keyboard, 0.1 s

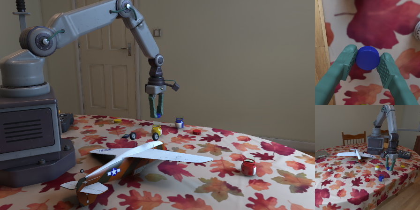R -5 294 1019, 1 100 0, -52 0 -85, 30. Camera 1115, 0 25 97, 100 0 0

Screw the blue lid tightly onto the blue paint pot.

> d15 r11 s3 q10 x30
